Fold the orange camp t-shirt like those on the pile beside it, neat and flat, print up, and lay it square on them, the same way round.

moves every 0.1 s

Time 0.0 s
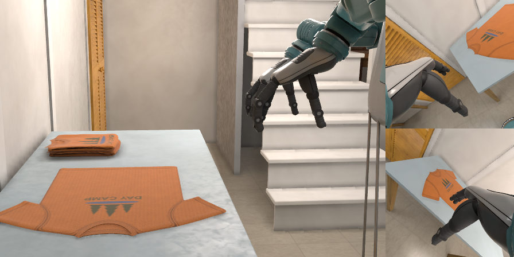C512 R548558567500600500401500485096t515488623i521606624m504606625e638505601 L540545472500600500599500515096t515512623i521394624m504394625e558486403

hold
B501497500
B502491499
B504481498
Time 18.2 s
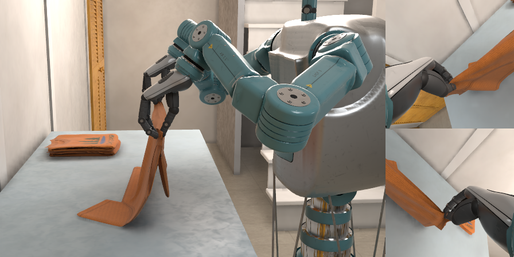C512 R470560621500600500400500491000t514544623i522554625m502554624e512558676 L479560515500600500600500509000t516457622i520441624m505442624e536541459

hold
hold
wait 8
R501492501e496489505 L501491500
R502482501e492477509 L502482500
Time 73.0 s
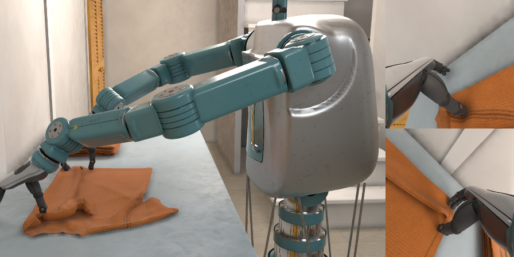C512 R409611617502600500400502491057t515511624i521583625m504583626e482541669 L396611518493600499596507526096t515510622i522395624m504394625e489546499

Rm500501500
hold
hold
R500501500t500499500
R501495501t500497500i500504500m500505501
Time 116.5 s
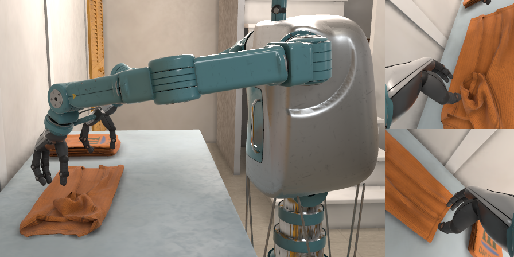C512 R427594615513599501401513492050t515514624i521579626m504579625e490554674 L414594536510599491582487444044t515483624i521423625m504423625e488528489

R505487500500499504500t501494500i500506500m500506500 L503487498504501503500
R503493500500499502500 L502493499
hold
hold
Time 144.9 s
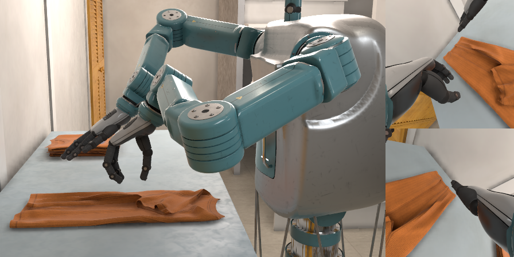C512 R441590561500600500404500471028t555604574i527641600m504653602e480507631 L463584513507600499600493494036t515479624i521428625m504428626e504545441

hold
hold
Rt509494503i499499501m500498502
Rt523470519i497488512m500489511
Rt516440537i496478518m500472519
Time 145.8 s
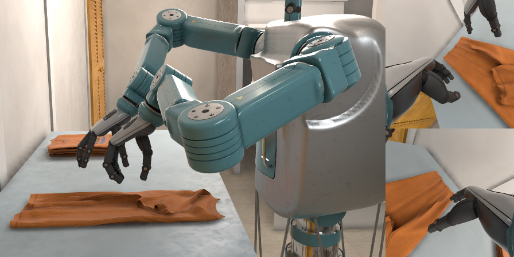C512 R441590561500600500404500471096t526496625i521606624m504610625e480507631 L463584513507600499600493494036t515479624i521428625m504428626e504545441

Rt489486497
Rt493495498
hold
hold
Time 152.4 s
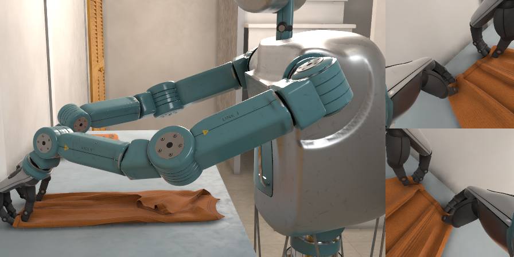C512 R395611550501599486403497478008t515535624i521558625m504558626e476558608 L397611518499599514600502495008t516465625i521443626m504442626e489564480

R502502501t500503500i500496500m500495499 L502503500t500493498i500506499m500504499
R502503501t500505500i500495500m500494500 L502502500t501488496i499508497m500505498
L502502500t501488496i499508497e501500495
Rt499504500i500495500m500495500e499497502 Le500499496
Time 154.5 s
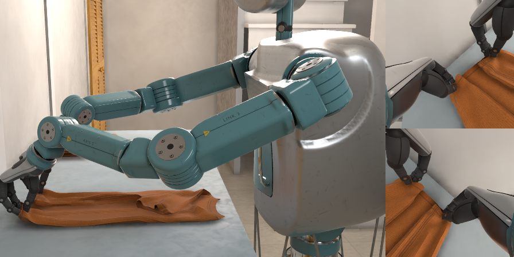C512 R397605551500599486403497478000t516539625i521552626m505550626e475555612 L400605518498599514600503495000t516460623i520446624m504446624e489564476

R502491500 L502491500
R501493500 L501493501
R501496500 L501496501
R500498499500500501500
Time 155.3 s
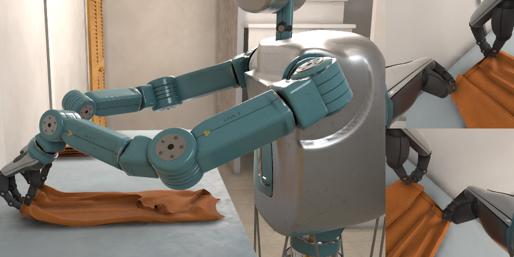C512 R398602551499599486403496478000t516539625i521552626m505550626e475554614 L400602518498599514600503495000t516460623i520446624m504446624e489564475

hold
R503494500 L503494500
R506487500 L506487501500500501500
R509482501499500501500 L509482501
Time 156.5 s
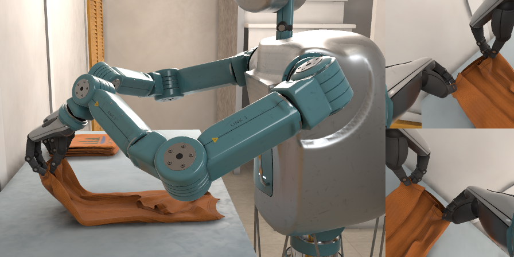C512 R413582552493599484403490478000t516539625i521552626m505550626e477550627 L416582520491598515599510495000t516460623i520446624m504446624e493565465

R523484502500499502500 L523484503500500502500
R523485502499499503500 L523485503500501503500e504500489
R523486502499500503500 L523486502500501503500
R522488502499500502500 L522488502500500502500
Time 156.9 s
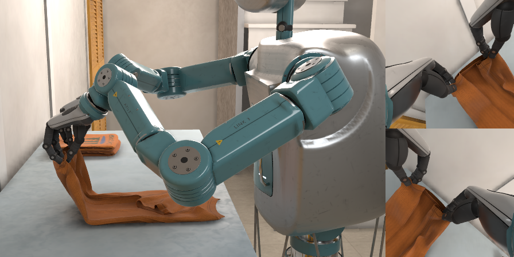C512 R423575553489598483404485478000t516539625i521552626m505550626e479549633 L426575521486598515599515495000t516460623i520445624m504446624e495566460

R520490502500500502500 L520490502500500502500
R518493502500500502500 L518492502500500502500
R515494501 L516494502
R509497501 L509497501500500501500
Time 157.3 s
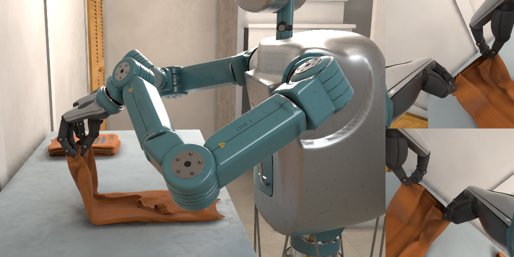C512 R430572553486598483404483478000t516539625i521552626m505550626e480549636 L433572521484598515598517495000t516460623i520445624m504446624e496567458

R503499501500500500500 L503499500
R500500500
L500500500500500499500
hold
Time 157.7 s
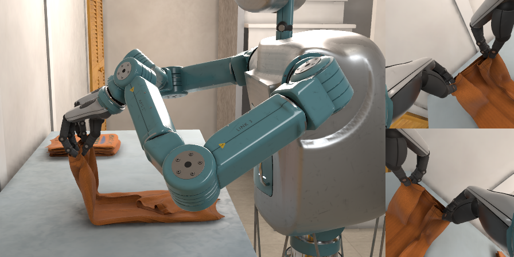C512 R430572554486598483404483478000t516539625i521552626m505550626e480549636 L433572521484598515598517495000t516460623i520445624m504446624e496567458

hold
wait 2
B497499500
B486499500
B470500500
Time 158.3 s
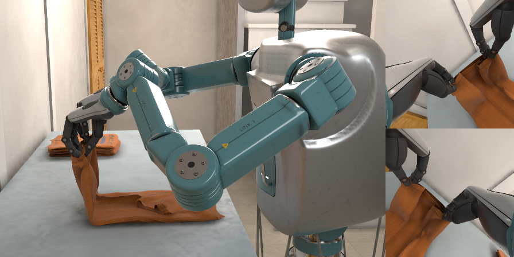C512 R433573554487598483404483478000t516539625i521552626m505550626e482549636 L436573522484598515599516495000t516460623i520445624m504446624e499567459

B456501500
L503498500500500501500 B449500501
B449500501
B456500500
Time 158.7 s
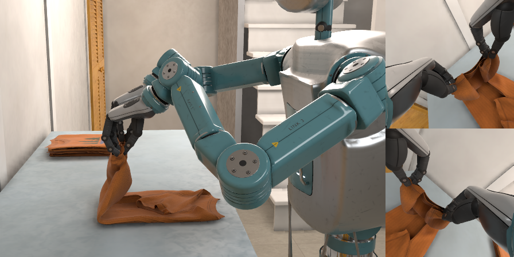C512 R456572556486598483404483478000t516539625i521552626m505550626e503549638 L459572523483598515598517495000t516460623i520445624m504446624e519567460

B468500500
B484500500
hold
hold
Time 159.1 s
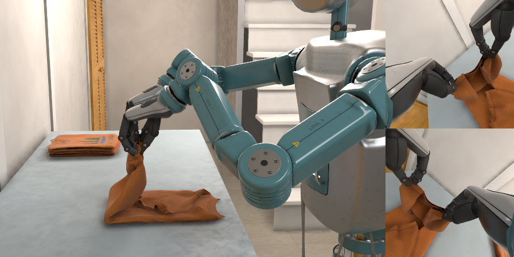C512 R462572556486598483404483478000t516539625i521552626m505550626e512549639 L465572524483598515598517495000t516460623i520445624m504446624e528567461

hold
hold
hold
hold
hold
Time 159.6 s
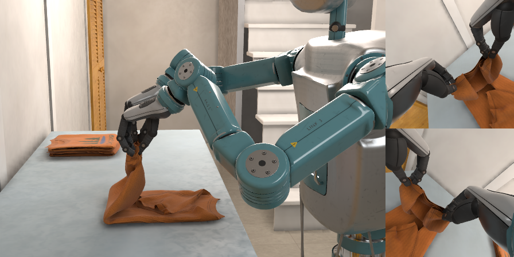C512 R461572556486598483404483478000t516539625i521552626m505550626e511549639 L464572524484598515598517495000t516460623i520445624m504446624e528567461

R501500500 L501500500
R506503501500500501500 L506503500500500501500
R511506502 L511506501
R516509502499500502500 L516509501500500502500
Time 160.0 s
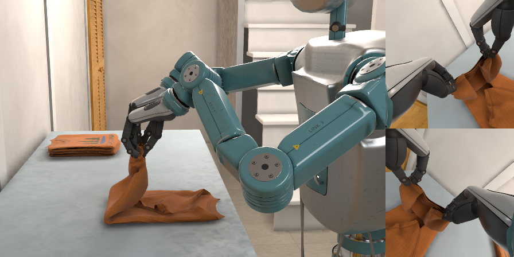C512 R465574556485597483404481478000t516539625i521552626m505550626e512550640 L467574524482597515598519495000t516460623i520445624m504446624e529569460

R519511502499500502500 L518511501500500502500
R521512502500500502500 L520513501500500502500
R522513502500500503500 L522513502500500503500
R522515503499500503500 L523514502500500504500
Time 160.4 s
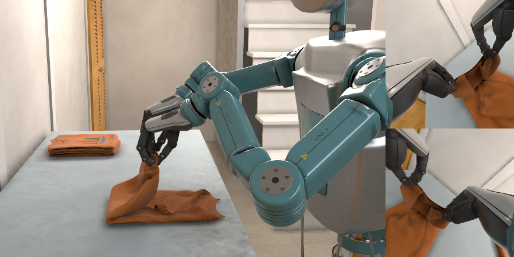C512 R473579557481596482405477478000t516539625i521552626m505550626e515554643 L476579525478596515597523495000t516460623i520445625m504446624e534574457

R523516503499500503500 L523516502500500504500
R524517502499500504500 L523517501500500503500
R524517502499500504500e509512507 L524517501500500503500
R524517503499500504500e510511506 L524517502500500504500
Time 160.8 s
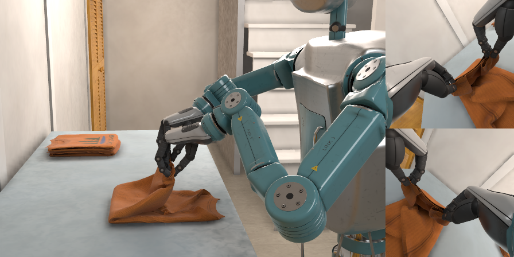C512 R483586558475595480407471479000t516539625i521552626m505550626e519560646 L486586525473595515596528495000t516460623i520445625m504446624e542580454

R523517503499500504500 L523518502500500504500
R522517502499500504500 L521517502500500504500
R521517502500500504500 L520517502500500504500
R519516501500500504500 L518516501500500504500
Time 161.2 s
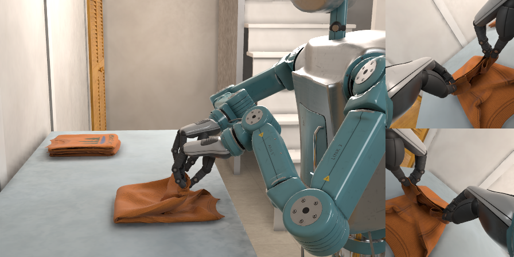C512 R492593559470593479409465479000t516539625i521552626m505550626e524566648 L494593526467593515594534495000t516460623i520445625m504446624e550585452

R517514501499500503500 L517514501500501504500e517506492
R514512501499500503500 L514512501500501503500e514505494
R511511501499500503500 L512511501500500503500e512505496
R507507501 L507507501
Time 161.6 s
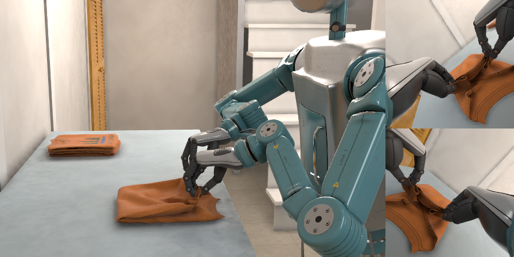C512 R497598560466591478410461480000t516539625i521552626m505550626e528571648 L500598526462591516592539495000t515460623i520445625m504446624e556588450

hold
hold
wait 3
L499500499
R499500500
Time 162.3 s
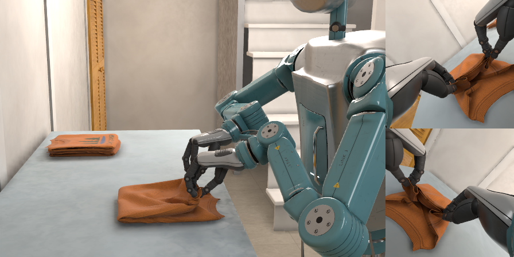C512 R497598560466591478410461480000t516539625i521552626m505550626e529571649 L500598526462591516592539495000t515460623i520445625m504446624e557588450

L499500500
hold
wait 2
R503502500500500501500 L503501500501500501500
R506503500500500502500 L505502500501500502500
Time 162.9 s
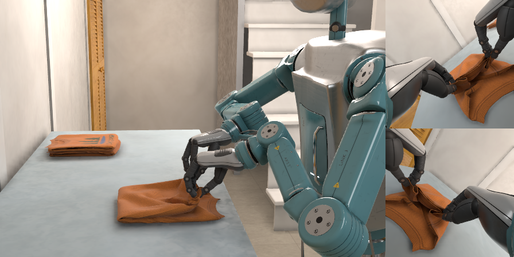C512 R497598560465591478410461480000t516539625i521552626m505550626e529571649 L500598526462591516592539495000t515460623i520445625m504446624e557588449

R509504501499500503500 L508504500500500503500
R509505501499500503500 L509505500500500503500
R510507502500500503500e505504501 L509506500500500503500
R510507501500500503500 L509507501500500503500
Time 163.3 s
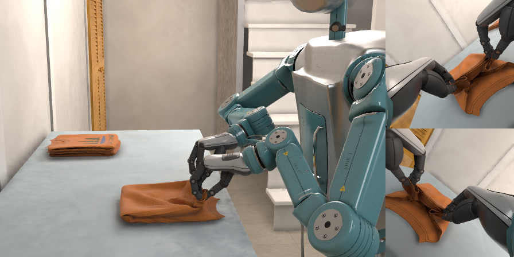C512 R501600560461589477412457480000t516539625i521552626m505550626e531574649 L503600526458589516590543495000t515460623i520445625m504446624e561589448

R510507501499500503500 L509507501500500503500
R511508501 L510508501
R510508501500500501500 L509508500500500501500
R509507501500500501500 L508508500500500501500
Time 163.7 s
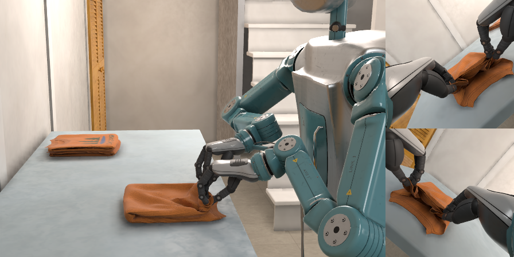C512 R505603560459588476413454480000t516539625i521552626m505550626e534577650 L507603527455588516589546495000t515460623i520445625m504446624e566591448

R508506501 L507507501500500501500
R507506501 L505506501
L503503500
L501501500
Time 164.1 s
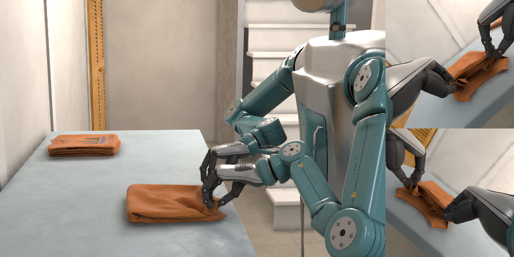C512 R508605561458588476414453480000t516539625i521552626m505550626e536578650 L509605527454588516588547495000t515460623i520445625m504446624e569591447

R500500500
hold
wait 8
L500501500
R500501500 Le499496498
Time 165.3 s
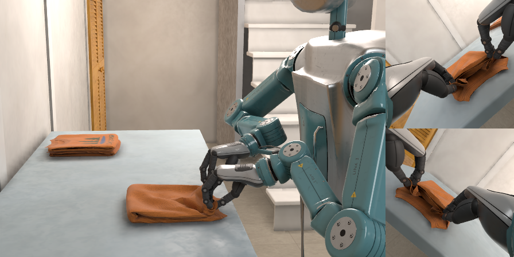C512 R508605561458588476414453480000t516539625i521552626m505550626e536578650 L509606527455588516588547495000t515460623i520445625m504446624e569592447

hold
Re503491501 Le504490498
Re505487501 L500501500e507486498
Re507484501 Le508482498
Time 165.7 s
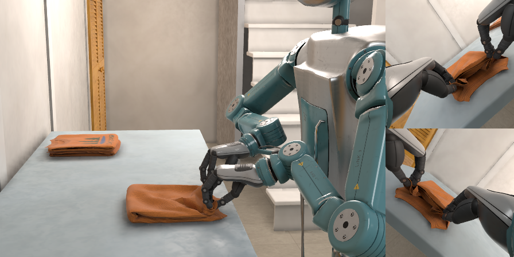C512 R508605561458588476414453480000t516539625i521552626m505550626e538575650 L509605527455588516588547495000t515460623i520445625m504446624e569588447

Re507484501 Le508482499
R499501500e507482500 Le508481499
R500501500e508481500 Le508479500
Re509481499 Le508478501
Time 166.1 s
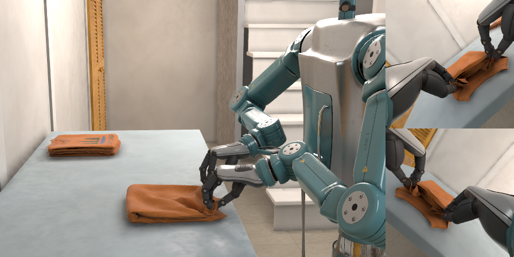C512 R508606561458588476414453480000t516539625i521552626m505550626e541568650 L509606527455588516588547495000t515460623i520445625m504446624e573580447

Re508481498 Le508478501
Re507481497 Le507479502
Re507482497 Le507480503
Re507483497 Le506481503
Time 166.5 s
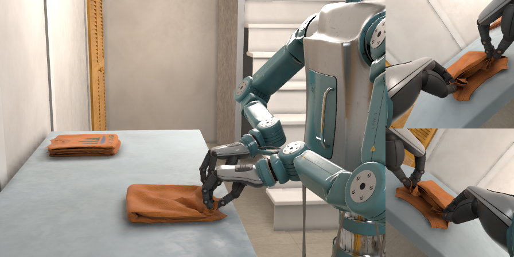C512 R508606561458588476414453480000t516539625i521552626m505550626e544560649 L509606527455588516588547495000t515460623i520445625m504446624e576571448

Re506484497 Le505483503
Re505486497 Le505485503
R500499500e504488497 Le504487503
Re503491498 L500499499e503490502
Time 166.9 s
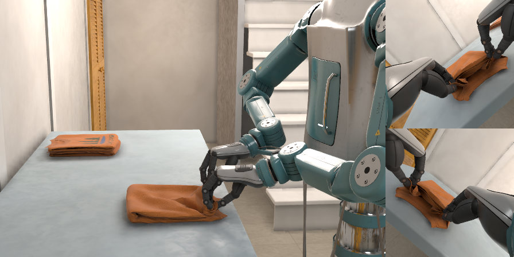C512 R508606561458588476414453480000t516539625i521552626m505550626e546554647 L509606527455588516588547495000t515460623i520445625m504446624e578564449

R500499500e502493498 Le502492501
Re501496499 L500499500
hold
hold
hold
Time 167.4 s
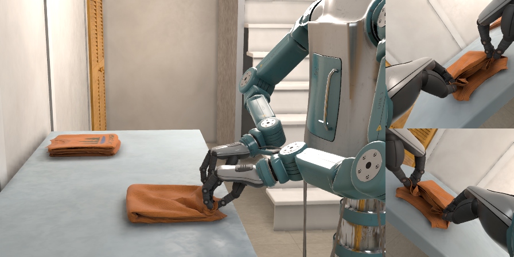C512 R508606561458588476414454480000t516539625i521552626m505550626e547552647 L509606527455588516588547495000t515460623i520445625m504446624e578562450

R501499500500500499500m500495497 L500499500500500499500
R502499501501500497500t501513496i500492497m500497498 L502500500500500497500t500496499i500504499m500499500
R502500501501500496500t500502498i500501499m500505499 L502500499500500495500t500502501i500499500m500496501
R502500501501500495500t500501499i500500499m500503499 L502500499500500495500t500506502i501495501m500494501
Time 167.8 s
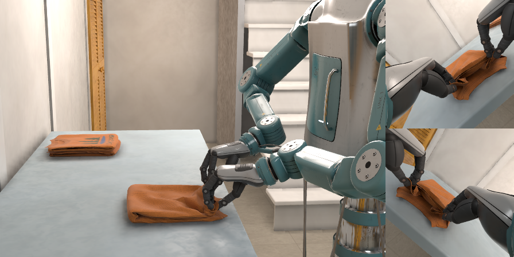C512 R509606561461589477412457480000t516540625i521553626m504552626e546551647 L510606527458589516590543495000t515460623i521445625m504445624e578562449

R502500500501500495500t499495499i500507499m500508499 L502500500499500495500t500509501i501492501m500493501
R502500500501500496500t499497500i500503499m500504500 L503500500499500495500t500506501i500495501m500497501
R502500500501500496500t500492500i500509499m500507501 L502500500500500496500t500507500i500494500m500495500
R502500501502500496500t500492500i500508500m500508501 L502500500500500496500
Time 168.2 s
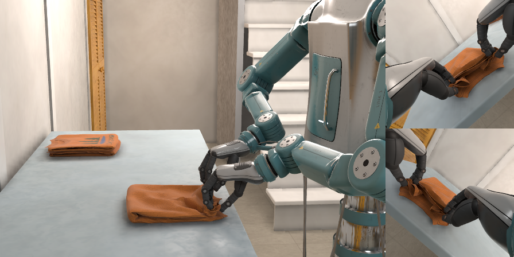C512 R510606561467592478410463479008t515536624i521558625m504558625e546551648 L511606527464592516593537495015t515468625i521438626m504439626e577562449

R501500500501500497500 Lt500503500
Rm500504500 Li500499500
R500500500
hold
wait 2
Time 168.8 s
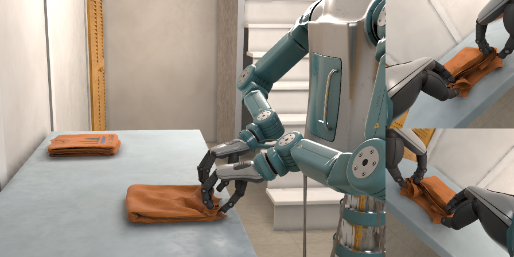C512 R510606561470593479409465479021t515529624i521565625m504565626e545550648 L511606527466593516594535495021t515471625i521435625m504436625e576561449

R503496501500500499500 L503496500500500499500
R505492501501500498500 L505492500500500497500
R503487501501500496500 L504488500500500496500
R501484500501500495500 L501484500500500495500
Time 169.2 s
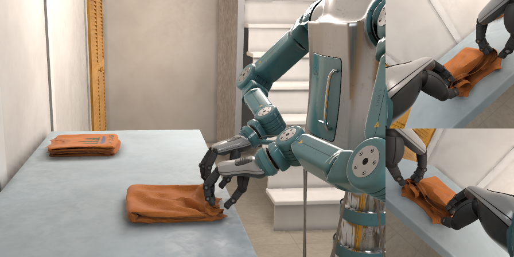C512 R512603562472594479408468479021t515529624i521565625m504565626e545549649 L513603527469594516595532495021t515471625i521435625m504436625e576561448

R499482500501500494500e490488501 L499482500499500494500
R498482500502500494500 L498482500499500494500
R493483499502500494500 L494483500500500493500e483492500
R488484499502500493500 L490484499500500493500
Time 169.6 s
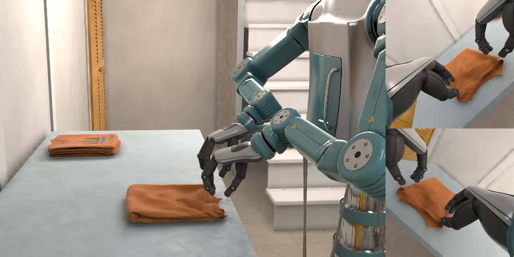C512 R511596562480596482405477478021t515529624i521565625m504565626e541544649 L512596527478596515597523495021t515471625i521435625m504436625e571558448

R484484498501500493500 L487484499500500493500
R485485498501500493500 L488485499499500493500
R487489499502500494500 L489489499499500494500
R489493499501500495500 L491493499500500495500
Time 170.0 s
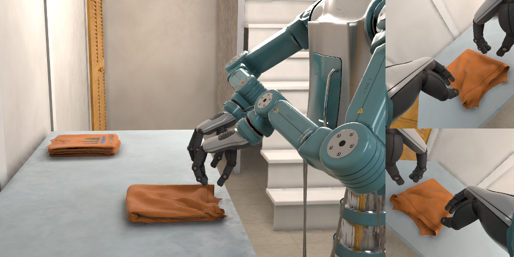C512 R505590561490598484403487478021t515529624i521565625m504565626e536539648 L508590526487598514599514495021t515471625i521435625m504436625e564555449

R493496499 L495497500500500497500
hold
hold
hold
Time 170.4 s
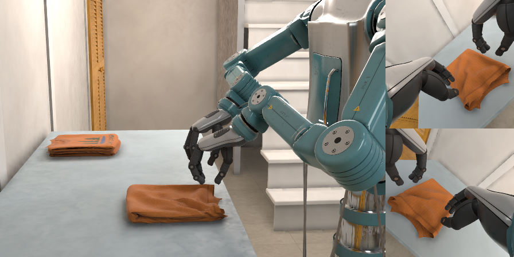C512 R504589561492598484403489478021t515529624i521565625m504565626e534538648 L507589526490598514599511495021t515471625i521435625m504436625e562554449

R492501500501500499500t500498500i500501500m500501500 L493500499500500499500t500502500i500498500m500498500
R484501499501500498500t500497500i500503500m500503500e493492497 L485500499500500497500m500497500
R478500498501500497500t500497500 L478500500500500497500t500503500i500497500m500497500
R476501498501500496500t500497500 L475501500500500497500
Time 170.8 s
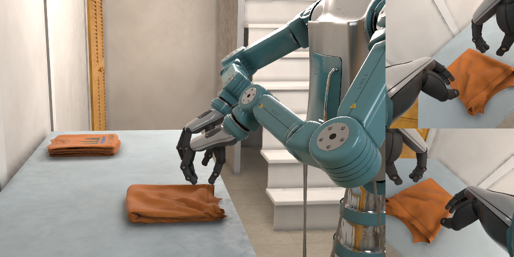C512 R498589561495599485403492478026t515527624i521567625m504567626e532535646 L501589526493599514600508495025t515473625i521433625m504433625e559553451

R473501498501500496500t500497500i500502500m500503500 L473501499500500496500t500503500i500497500m500497500
R471502498500500497500i500502500 L471502499500500496500i500498500m500498500
R469503498500500497500t500497500i500503500m500503500 L470503499500500496500t500504500i500497500m500496500e482492508
R468503498501500496500m500502500 L469503498500500497500t500502500m500498500e482491509
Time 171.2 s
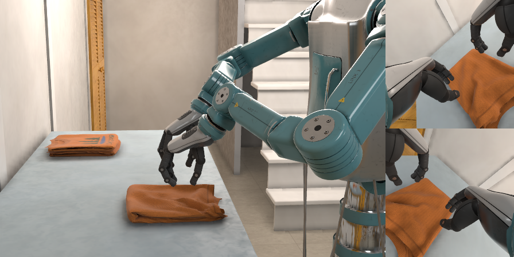C512 R486590560500599486403497478031t515524624i521570625m504570626e529533643 L490590526499599514600502495031t515476625i521430625m504430625e552550454

R468503498501500496500t500496500i500504500m500503500 L469504498500500497500t500504500i500496500m500496500e484492511
R468504497501500497500i500502500 L469505498500500497500t500502500i500498500m500498500e485493513
R469506498500500498500t501496500i500503500m500504500 L470505498500500497500t500504500i500496500m500497500e485493513
R470507498500500498500i500502500 L470507498500500498500t500502500i500498500e486493514
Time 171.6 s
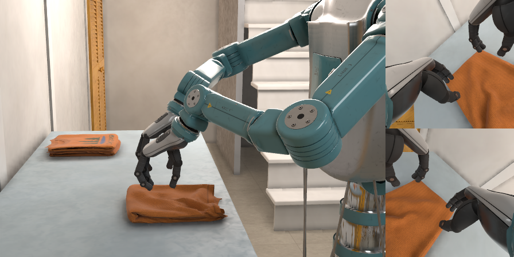C512 R473592559506599487403503477038t515520624i521573625m504573626e524531637 L477592525504599514600497494038t515479624i521427625m504427625e546547460

R472509498t500497500i500504500m500503500 L472509497500500499500t500504500i500496500m500496500
R473511498501500499500 L474512497500500499500t500502500i500499500m500498500
R476514498501500499500t500497500i500504500m500503500 L477514498500500499500t500504500i500497500m500496500
R478514498500500499500i500502500 L479514498500499499500t501502500m500499500
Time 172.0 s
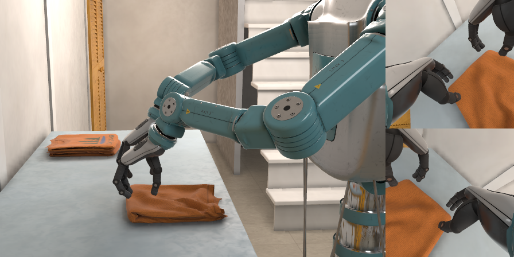C512 R462597558508599488403505477045t515517624i521577625m504577626e521531629 L466597524506599514600494494044t515482624i521424625m504423625e541545466

R482514498t500496500i500503500m500504499e496501483 L482513498t501504500i500496500m500496500
R485511498500500500500 L485511498500500500500
R491507499m500502500 L491506499
hold
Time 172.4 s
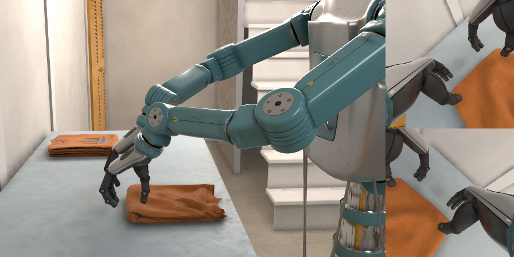C512 R456602557509599488403506477051t515514624i521580625m504580625e520532623 L460602523507599514600493495051t515486624i521420625m504420625e539544471

Lt500501500
hold
L500501500
hold
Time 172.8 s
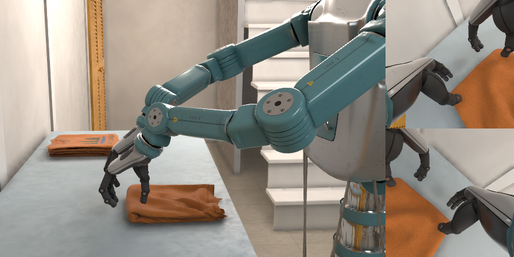C512 R456602557509599488403506477052t515513624i521580625m504581625e520532623 L459602523507599514600494495052t515487624i521420625m504419625e539544471

hold
R500502500 L500503500
R500506500 L500506500
R500508500 L501508500
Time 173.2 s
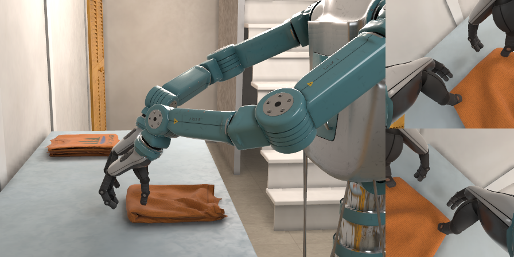C512 R456603558509599488403506477052t515513624i521580625m504581625e520532623 L460603523507599514600494495052t515487624i521420625m504419625e539545472

R500509500 L501509500
R500510499 L500510500
R500511500 L500511500
R500511500 L500511500
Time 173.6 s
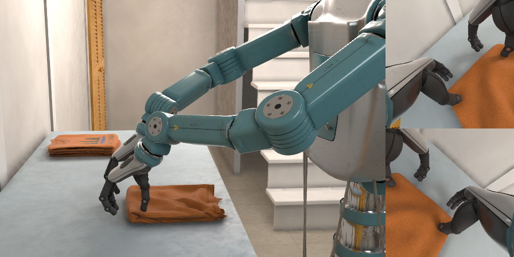C512 R456607557509599488403506477052t515513624i521580625m504581625e521534621 L460607523507599514600494495052t515487624i521420625m504419625e539546473

R500510500 L501510500
R500508500 L501508500
R500507500 L500507500
R500505500
